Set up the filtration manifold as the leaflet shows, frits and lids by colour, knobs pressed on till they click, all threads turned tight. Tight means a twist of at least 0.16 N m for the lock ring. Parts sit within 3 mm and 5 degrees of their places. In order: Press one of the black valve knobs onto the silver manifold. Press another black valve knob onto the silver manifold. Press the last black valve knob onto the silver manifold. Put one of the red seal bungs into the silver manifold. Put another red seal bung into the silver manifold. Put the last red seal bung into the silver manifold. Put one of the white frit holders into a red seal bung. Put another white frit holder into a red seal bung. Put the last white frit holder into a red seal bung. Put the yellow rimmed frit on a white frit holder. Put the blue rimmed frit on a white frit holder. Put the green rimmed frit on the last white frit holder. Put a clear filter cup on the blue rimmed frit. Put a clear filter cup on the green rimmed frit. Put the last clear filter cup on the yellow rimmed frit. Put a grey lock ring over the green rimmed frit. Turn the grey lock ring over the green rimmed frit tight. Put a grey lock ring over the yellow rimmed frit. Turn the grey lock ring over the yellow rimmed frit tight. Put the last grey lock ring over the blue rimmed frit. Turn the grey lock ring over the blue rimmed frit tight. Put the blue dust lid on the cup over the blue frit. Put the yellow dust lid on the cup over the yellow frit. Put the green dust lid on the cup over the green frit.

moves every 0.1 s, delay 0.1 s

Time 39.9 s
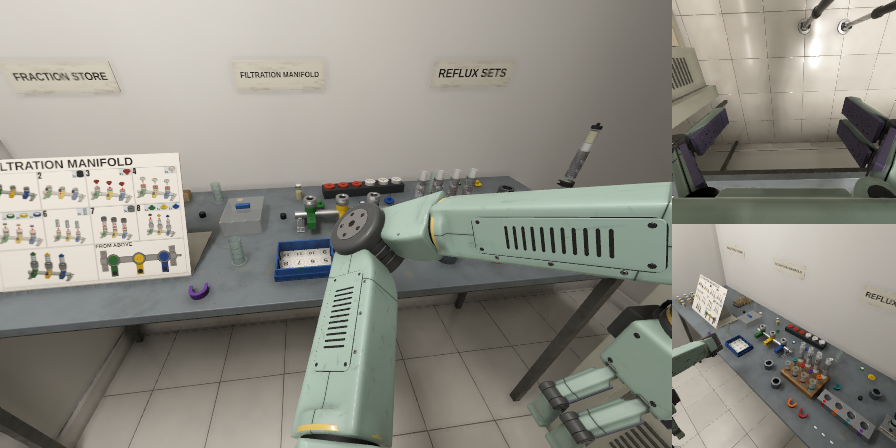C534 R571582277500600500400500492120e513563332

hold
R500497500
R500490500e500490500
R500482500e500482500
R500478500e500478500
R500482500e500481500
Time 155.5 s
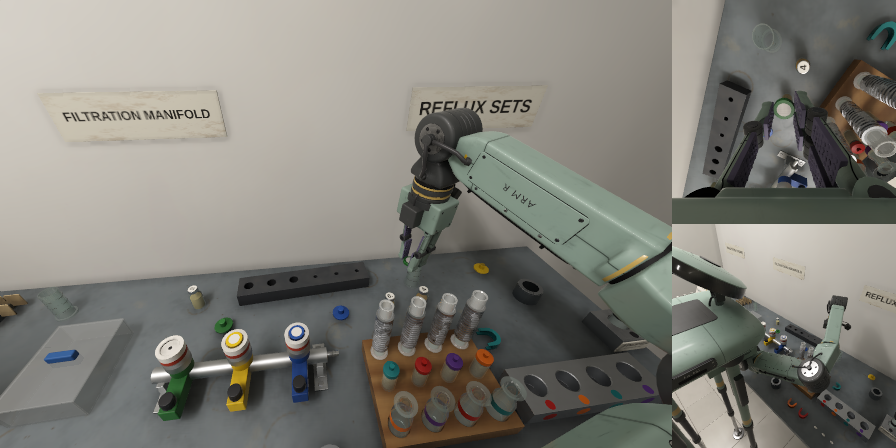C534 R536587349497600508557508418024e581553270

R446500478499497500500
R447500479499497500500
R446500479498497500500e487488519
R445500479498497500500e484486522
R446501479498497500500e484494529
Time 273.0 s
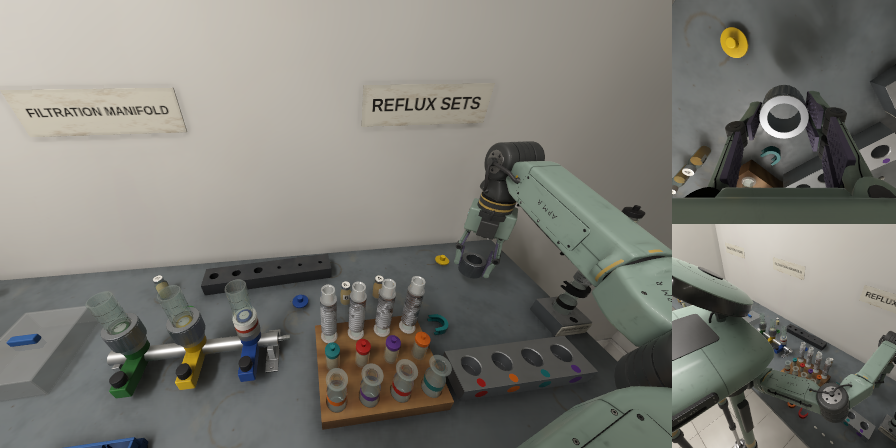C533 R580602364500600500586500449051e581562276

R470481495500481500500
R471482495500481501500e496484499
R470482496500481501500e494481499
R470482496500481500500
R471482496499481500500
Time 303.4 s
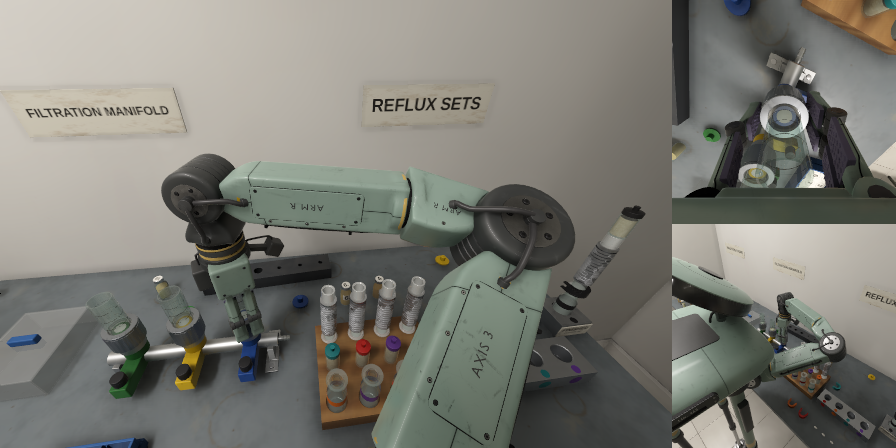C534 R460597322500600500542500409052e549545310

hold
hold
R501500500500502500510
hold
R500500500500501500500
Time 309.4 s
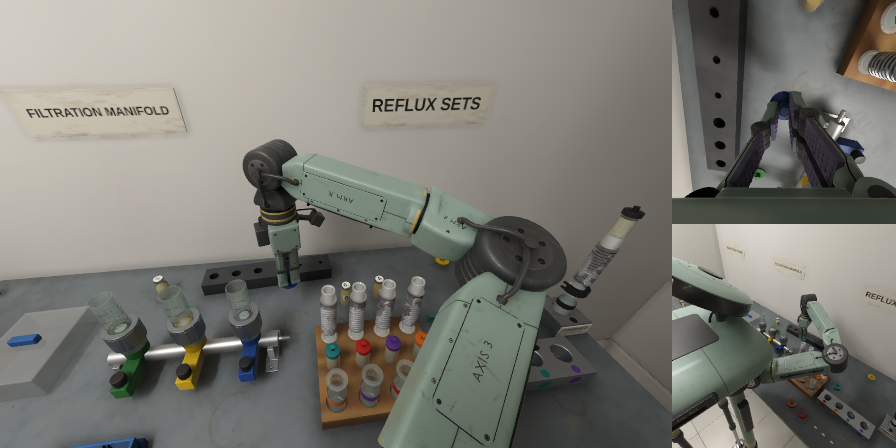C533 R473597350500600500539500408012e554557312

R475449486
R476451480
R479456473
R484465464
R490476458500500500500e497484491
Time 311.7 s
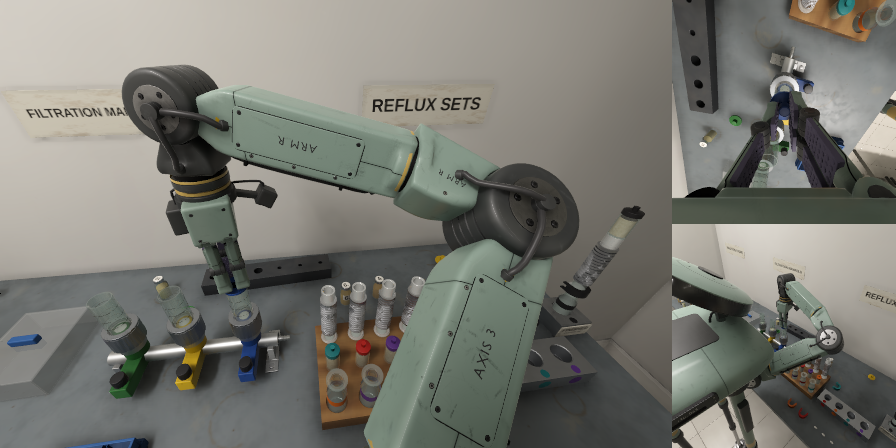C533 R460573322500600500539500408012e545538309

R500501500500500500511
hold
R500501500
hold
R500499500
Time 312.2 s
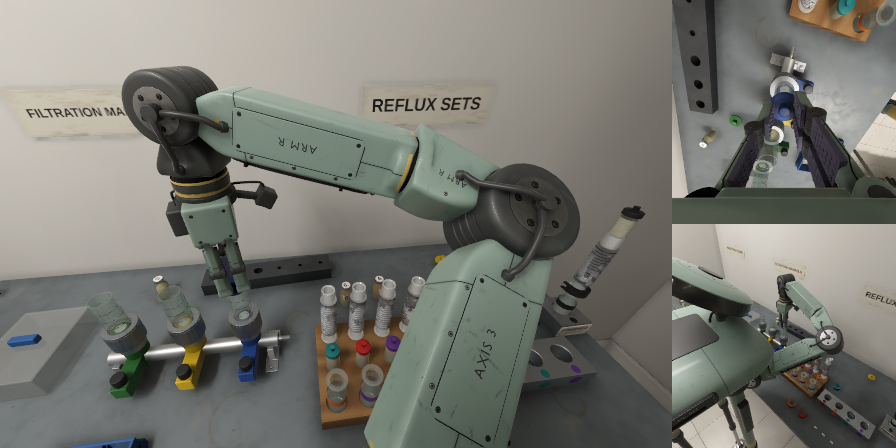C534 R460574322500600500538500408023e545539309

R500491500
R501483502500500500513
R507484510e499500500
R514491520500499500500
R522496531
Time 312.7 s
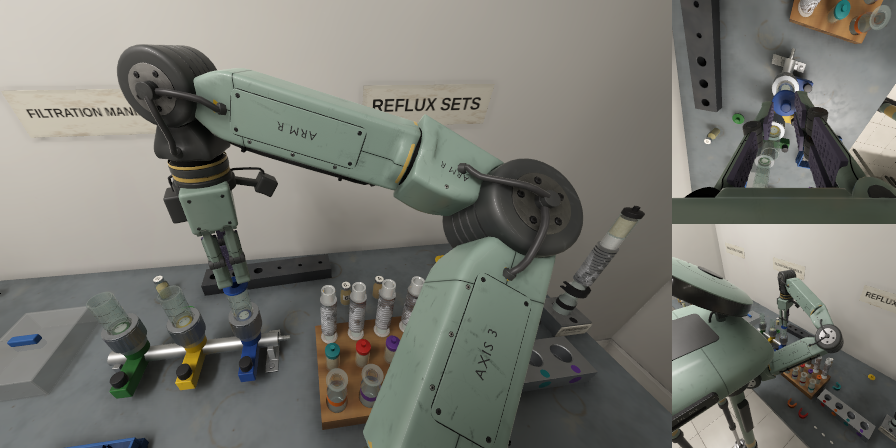C533 R461568324500600500538500408028e545537308

R529499539500499500500
R536503541500499500500
R540508538500498499500
R544512535e521513490
R547515532501498500500e523508484
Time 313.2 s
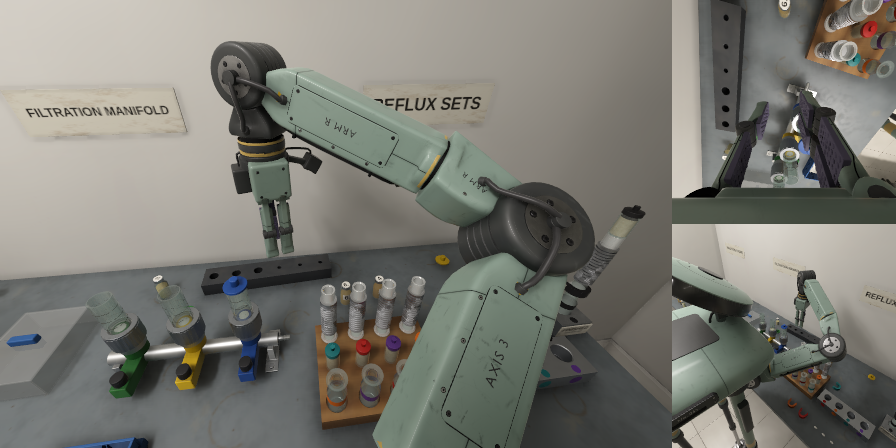C534 R476569342500600500541500409036e551544307

R548517528
R548518525501499499500e521507483
R548520523500499499500e519503481
R550521523500498499500
R549521521
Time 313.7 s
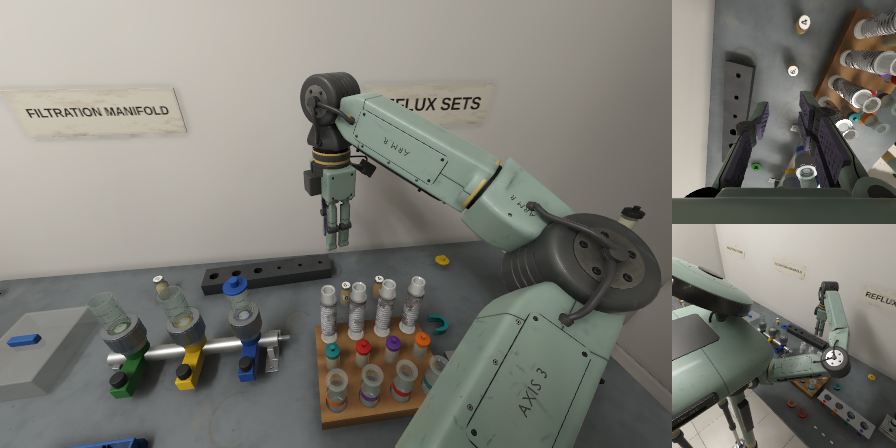C534 R501578357500600500543500410036e563549299

R549521521501498500500e515509486
R549521521e512502485
R550521521
R549521521500499499500
R549521521500498500500
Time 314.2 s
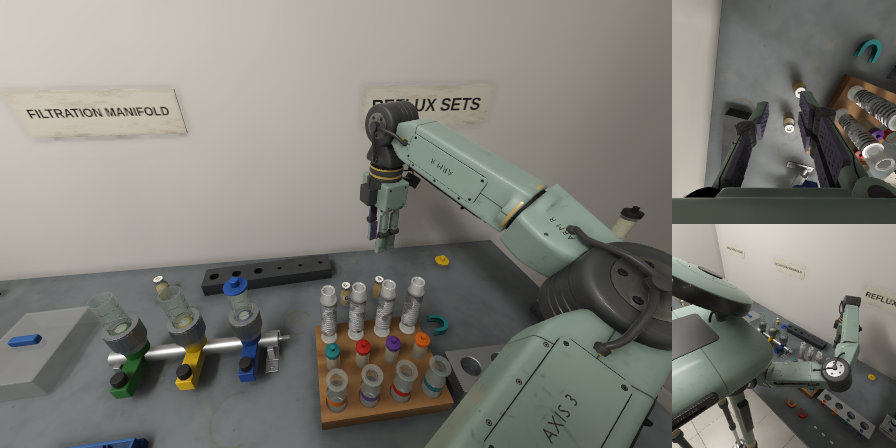C533 R527589368500600500545500411036e570553293

R548521521
R550521521501499499500
R549521522501498499500
R548521522
R546521521
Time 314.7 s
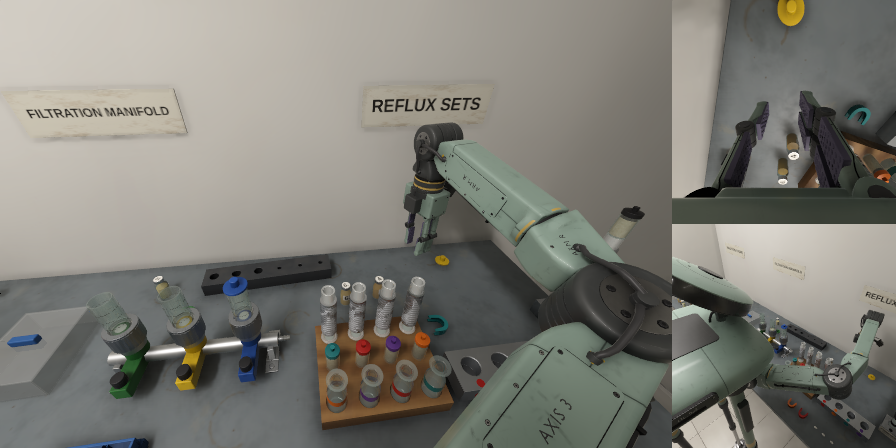C534 R553600379500600500548500412036e572560293

R544519519501499499500
R537516516
R527512513501499499500
R517507509
R509503506
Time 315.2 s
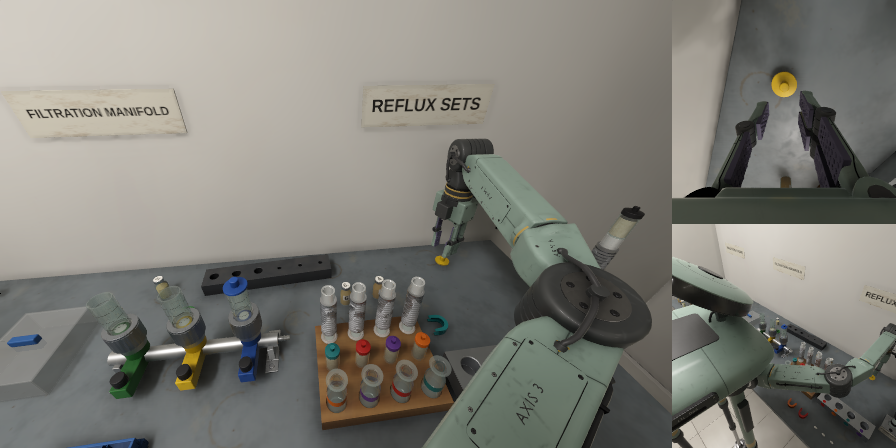C534 R574609387500600500550500413036e569565299

R504501503
R501501501500500500500
hold
hold
R499511500
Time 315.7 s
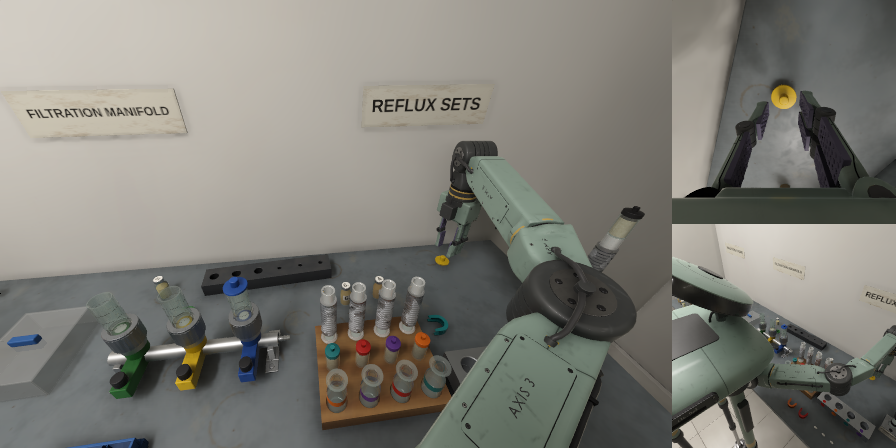C534 R576610389500600500550500413036e568566300

R499521500500500500487
R500524501
R500518501
R499509500
hold
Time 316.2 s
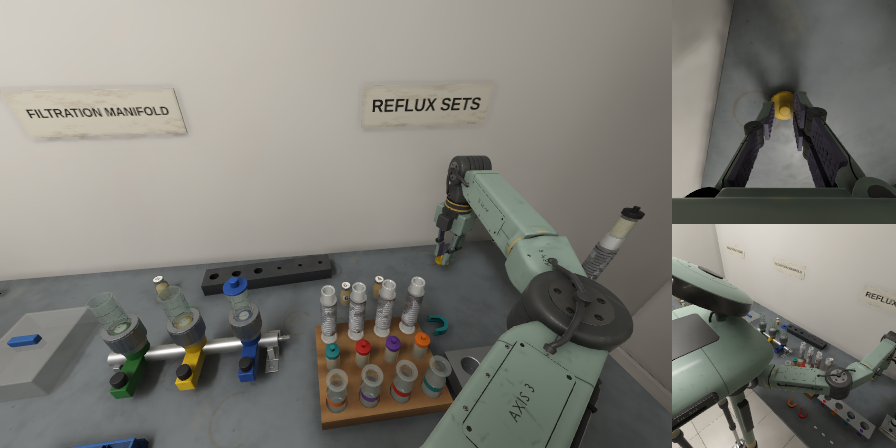C534 R576619389500600500550500413023e570570300

R500500500
R500500500500500500485
hold
hold
hold
hold
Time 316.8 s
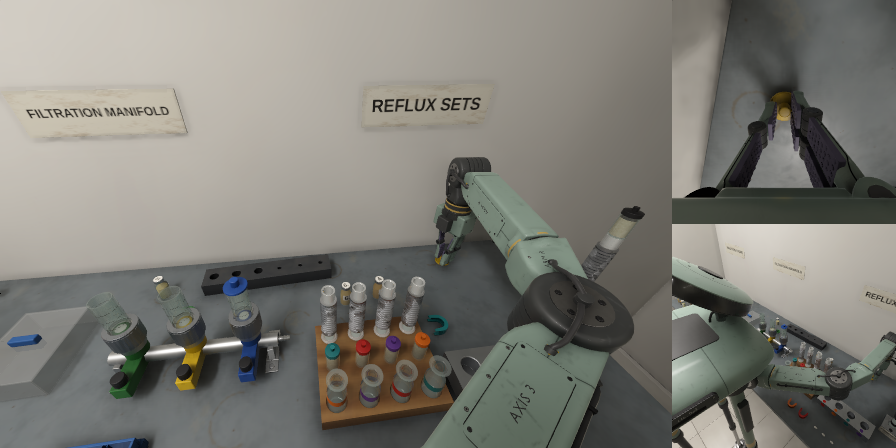C534 R576619389500600500550500413013e570570300

hold
R500500500500500500496
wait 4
R500490500
R498480499
R490474497
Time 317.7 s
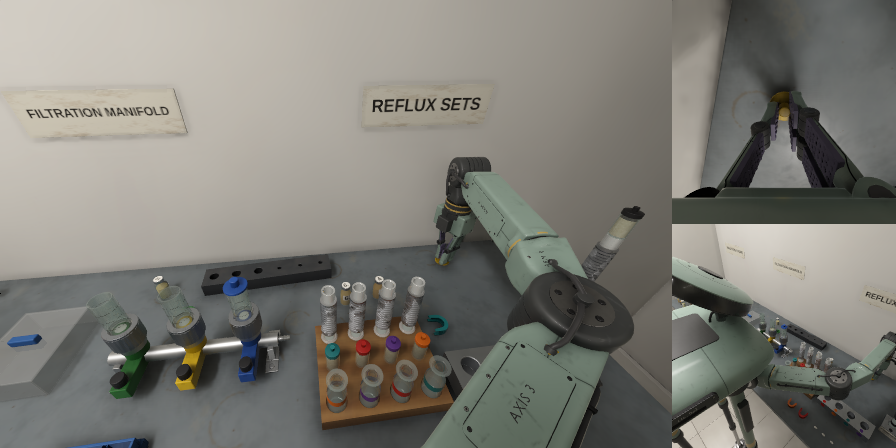C534 R576618389500600500550500413012e570570300

R480477493500499500500
R468477488
R459477484500499500500
R453477481500499500500
R450478481499498501500e502492492
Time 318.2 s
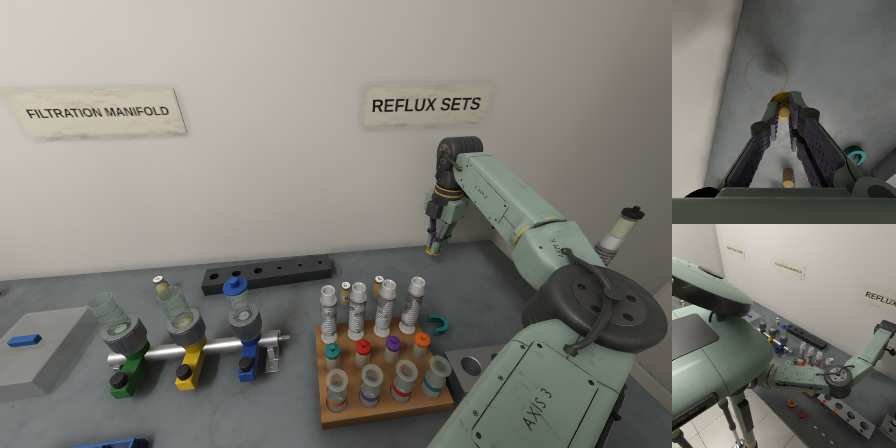C534 R564606384501600501551500414012e571563296

R450479481
R449479481499499501500
R448479480499499500500
R449479481
R448479481500498501500
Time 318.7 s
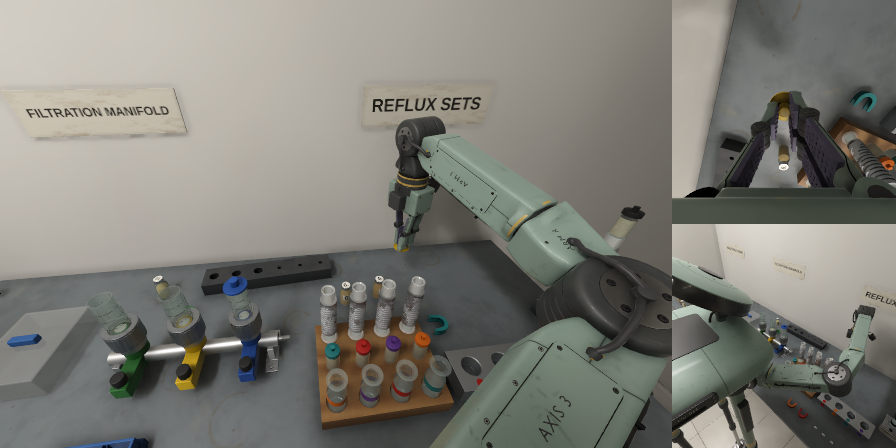C533 R538594374501600501553500415012e571557293

R449480481
R448479481499498501500
R448479481
R449479481
R449480481500499501500e482486512
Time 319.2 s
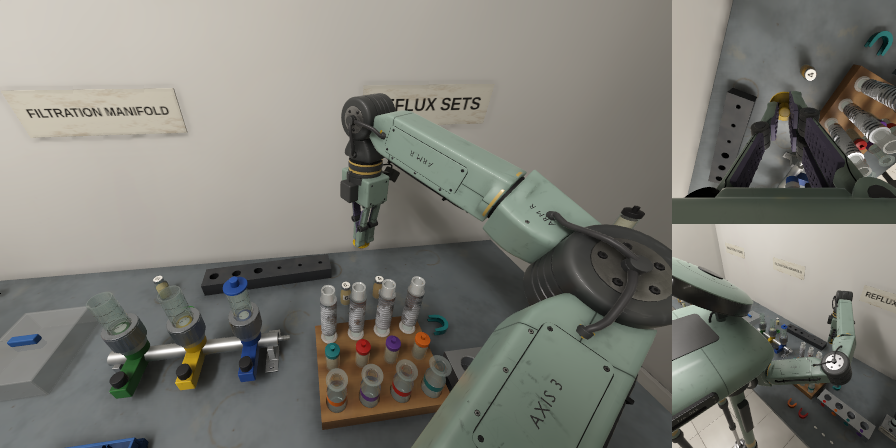C534 R512584365501600500555500417012e565549297

R448479481500498501500e480486513
R449480481e477484513
R450480480500499500500e475482512
R450481479500499500500
R450483478
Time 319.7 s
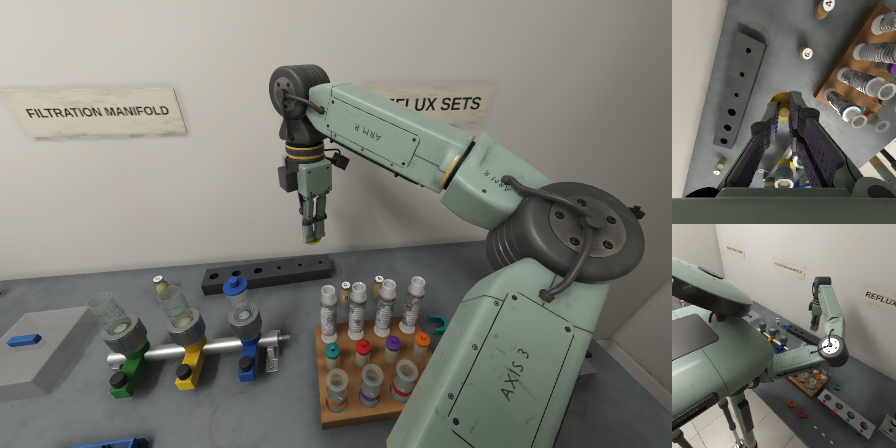C534 R485573354501600500557500418012e554540303

R451485477500498501500e472496519
R451488474e472500520
R452491472e471497516
R453494468499499500500e469499517
R455498465e470500516
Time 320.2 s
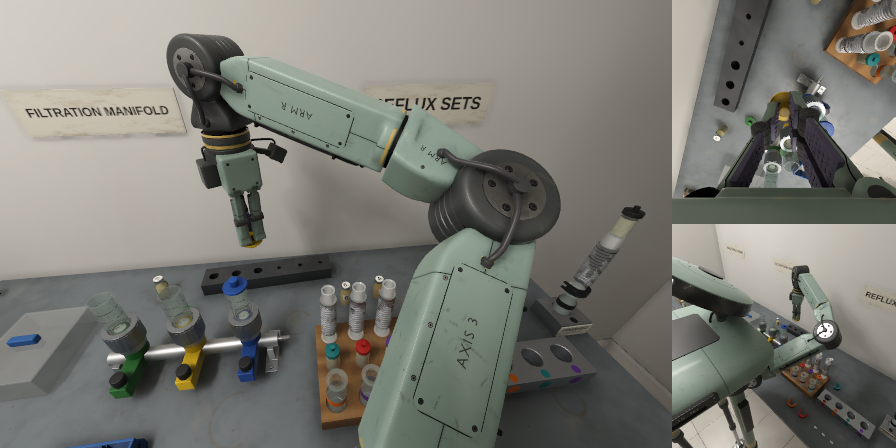C534 R459566341500600501559500419012e539535310

R459503464500498500500e473496511
R463505464e474499511
R469506468500499501500e476507514
R477507475e481506510
R486505484
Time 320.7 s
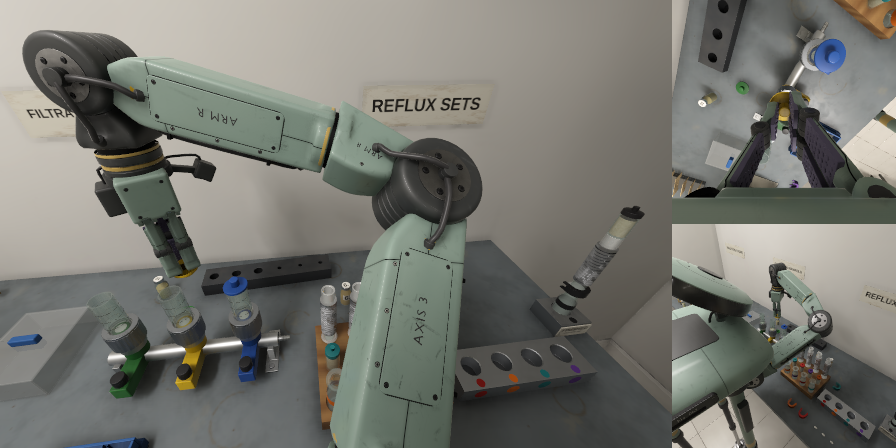C533 R439567324501600501560500420012e524535318

R493501492
R497500497
hold
hold
R500500500
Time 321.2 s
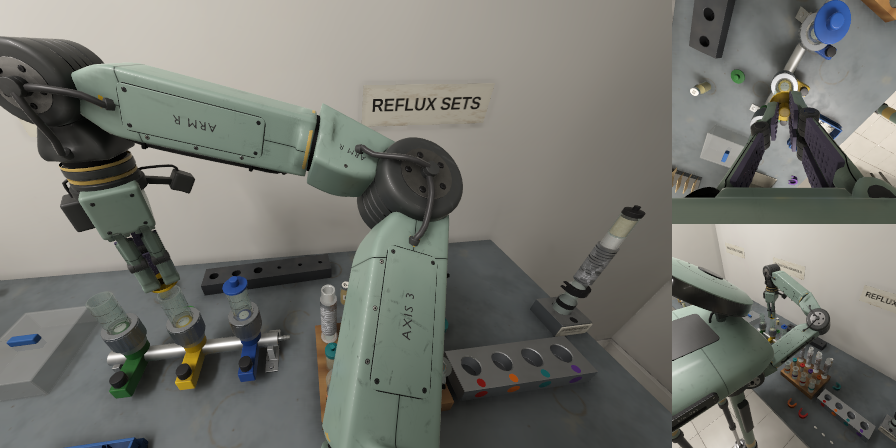C534 R435568319500600500560500420012e521535318

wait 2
R500506500
R500512500
R500514500
R500512500
R500507500
hold
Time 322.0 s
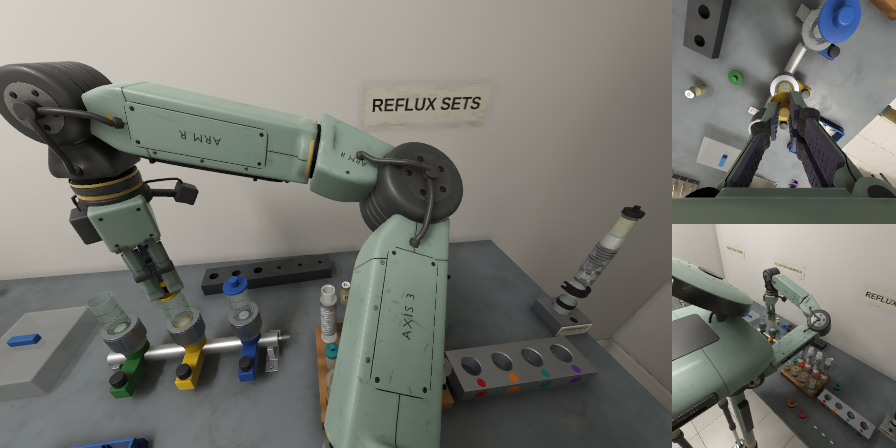C534 R435573319500600500560500420012e522537319

hold
R500502500499499500511
hold
R500501500500500500500
hold
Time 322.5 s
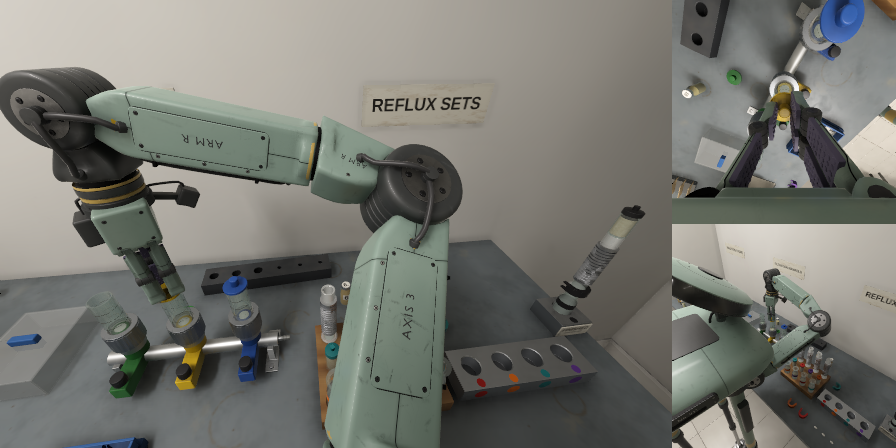C534 R435574319500600500561500421018e522537320

hold
hold
R500495500
R500487500
R500482506500500500513
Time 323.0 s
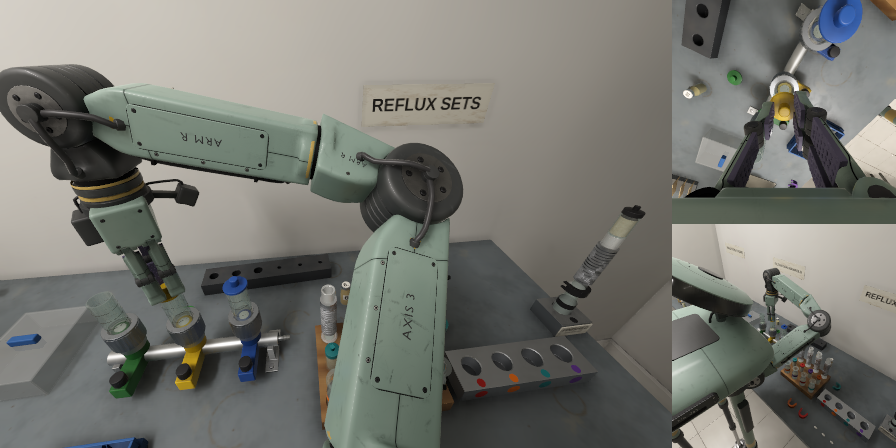C534 R435572319500600500561500421023e522537319

R500486517
R499495529e495505505
R498502537e493509508
R493513537
R486527532
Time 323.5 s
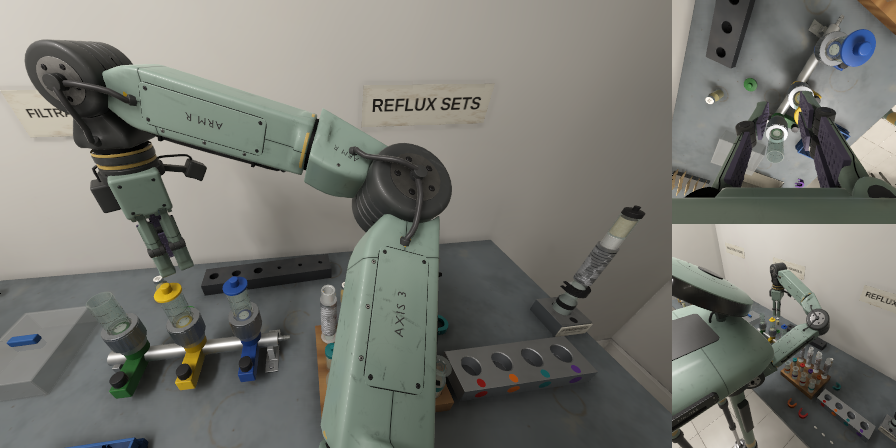C534 R434569331500600500561499420036e519537320

R479539525
R475548519
R474549513
R474549508e482524513
R476545506
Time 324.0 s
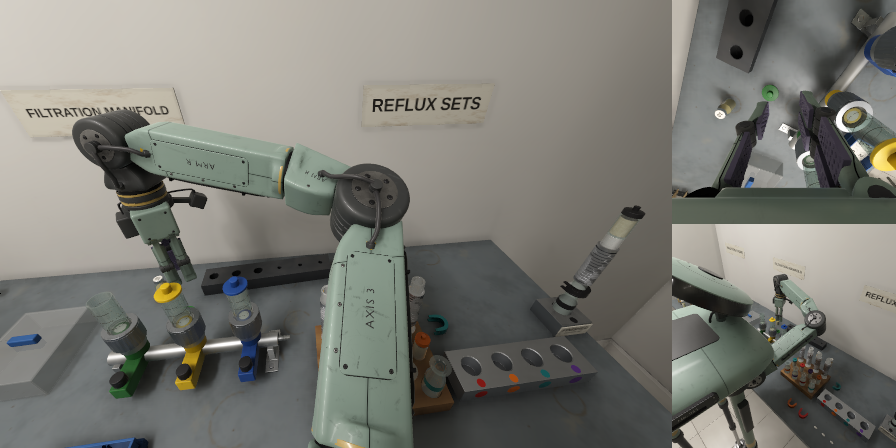C534 R423590342501600500561499421036e511546327

R481537504
R487525503
R492515501
R496507500
hold
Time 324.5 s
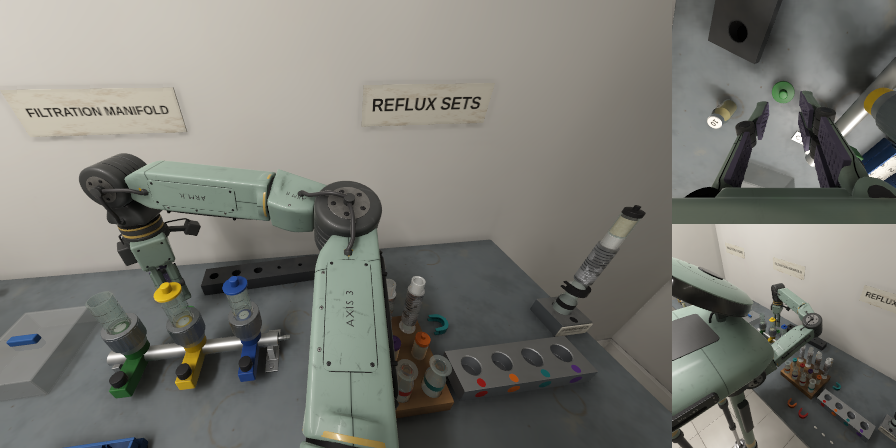C534 R415604344500600500561500421036e504554330

hold
hold
hold
R500510501
R500520501
R500527501
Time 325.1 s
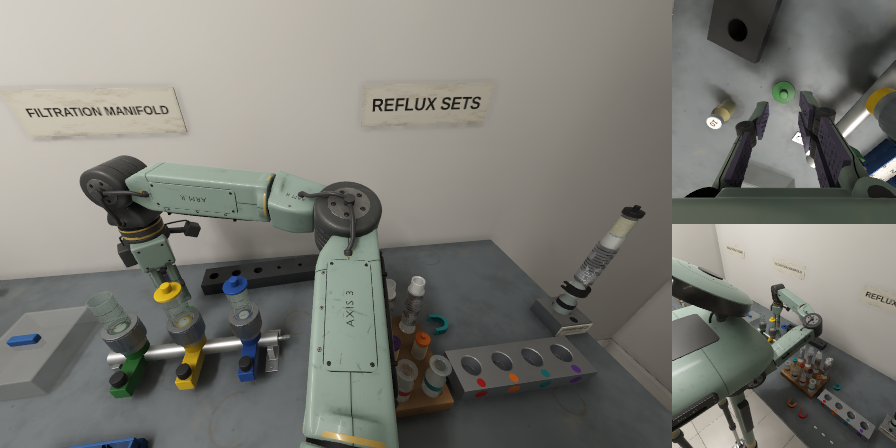C533 R415606344500600500561500421036e504554331

R499528501500500500487
R500522500
R500516500
R500508500
hold
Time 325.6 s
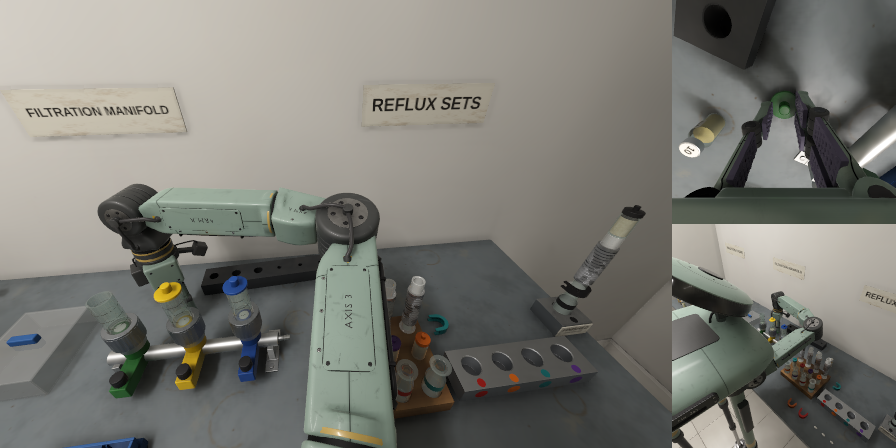C534 R415618344501600500561500421023e505559332

hold
R500500500500500500485
hold
hold
hold
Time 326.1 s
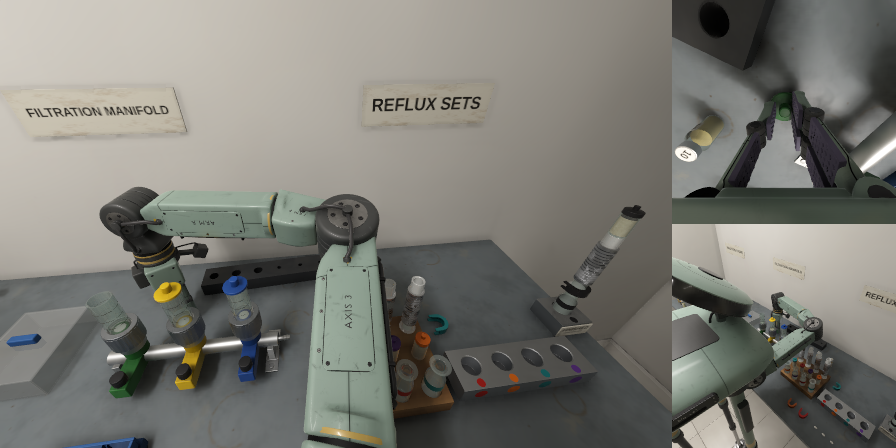C534 R415619344500600500561500421016e505560332

hold
hold
hold
hold
R500488500
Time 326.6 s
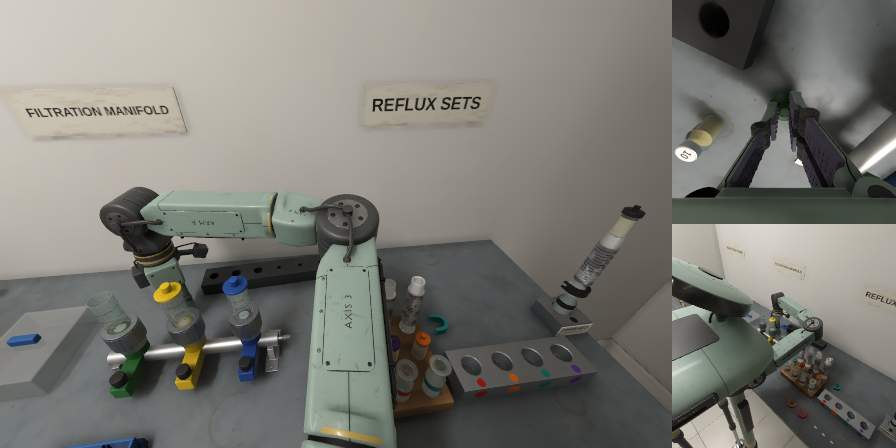C534 R415619344500600500561500421012e505560332

R499476499500500501500
R495462496
R490455492
R485448488e481478493
R483446486e478478492
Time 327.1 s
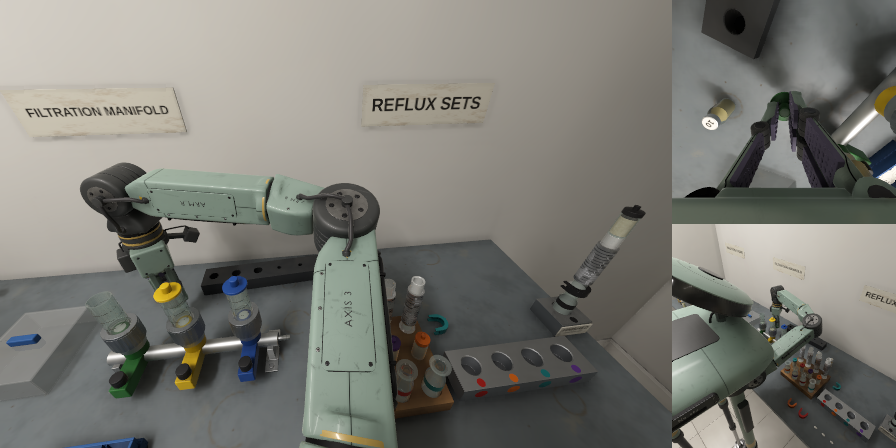C534 R413605342499600500561500421012e503553330

R483446484
R483448482
R486449479
R491453475
R500465470
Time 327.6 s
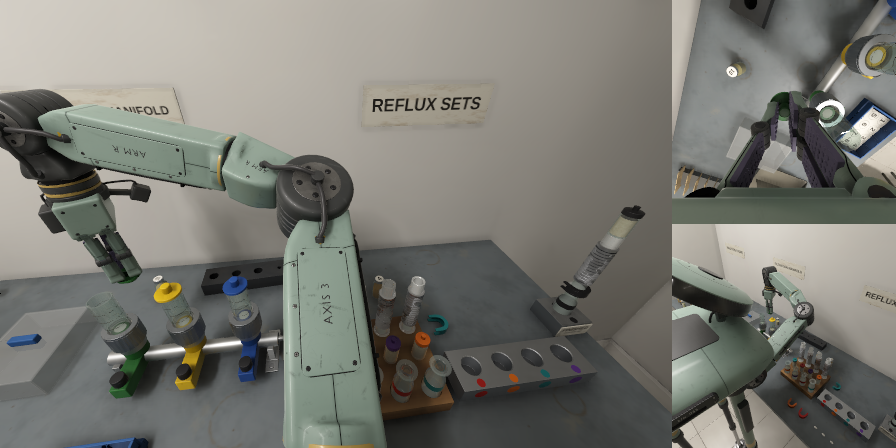C534 R405578334500600500561500421012e492541325

R509480468
R514492469
R515498473e514497499
R511501482
R507502490
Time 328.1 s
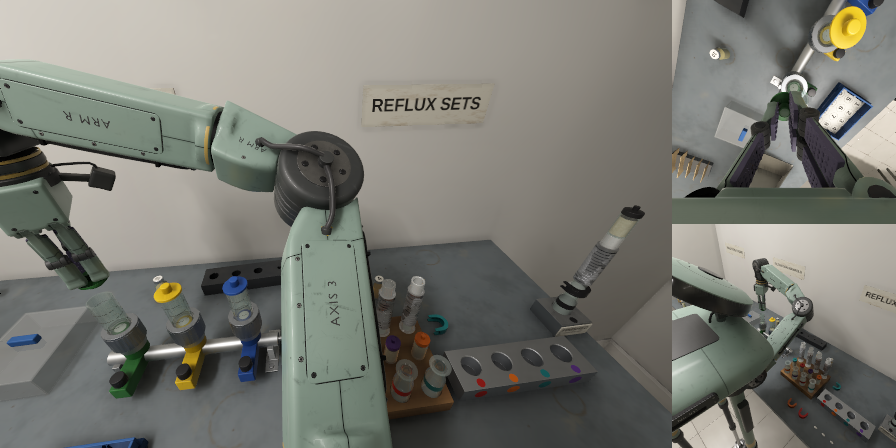C533 R409567318499600501561501421012e495534321

hold
R501501499
hold
hold
hold
R499507500
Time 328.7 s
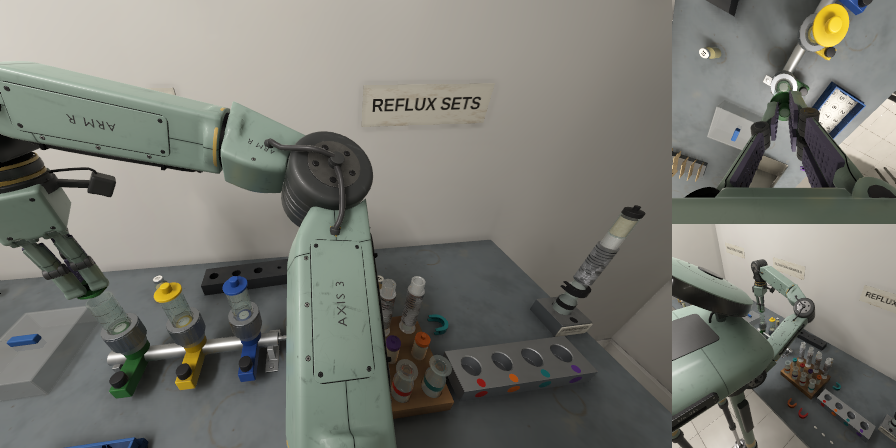C534 R411568316500600500561500421012e497534321

R498514500
R499515500
R500512500
hold
hold
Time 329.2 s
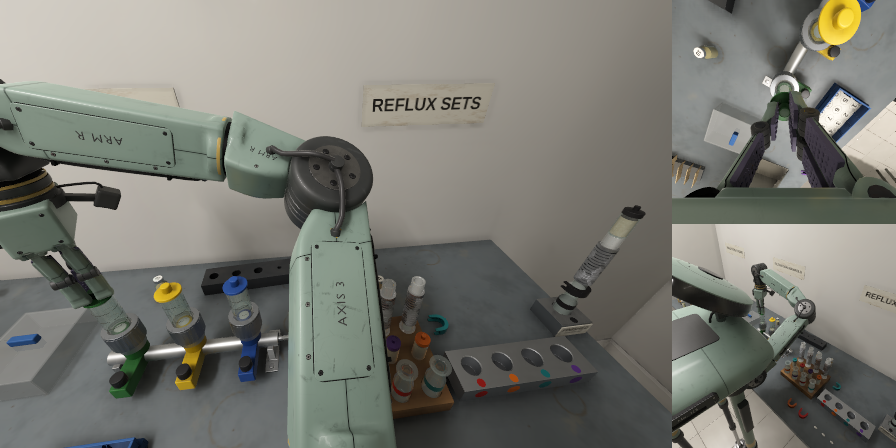C534 R410573316500600500561500421012e497536322

hold
R500501500500500499511
hold
hold
hold
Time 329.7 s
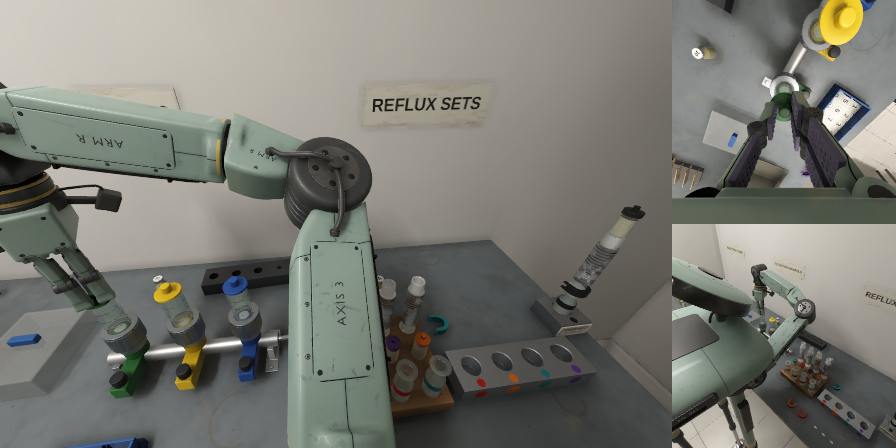C534 R410573316500600500561500420021e497536322

hold
hold
R500496500
R500487500
R500483496500497500537
R500484490500493501500
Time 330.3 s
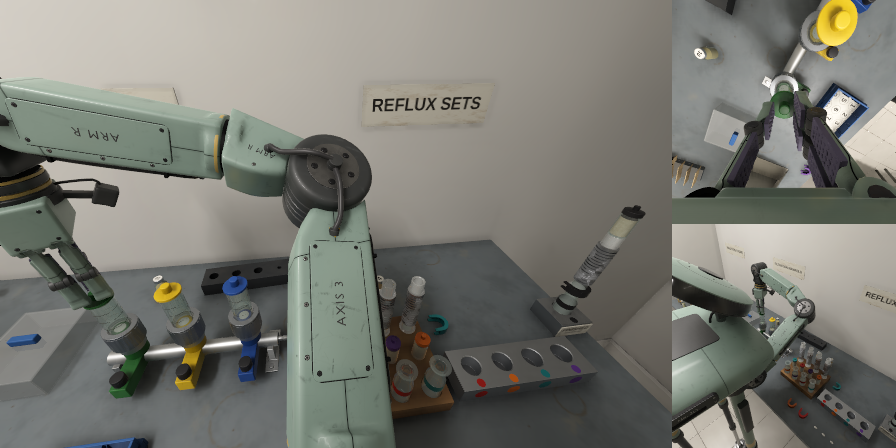C534 R410570316500600500561500421023e497535322

R501489482500489500500
R503493473500486500500e496500500
R503496465500484500500
R503498463500483500500
R503499464500482500500
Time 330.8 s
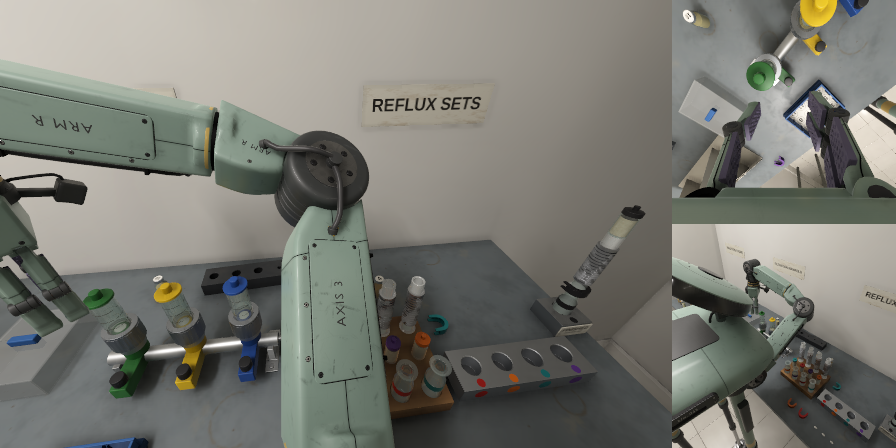C534 R411566303500600500577500437060e495534321

R503499463499482500500
R503500466499485500500e490501500
R502500471500490500500e490501500
R502500478500494500500e493499499
R501500486499497499500
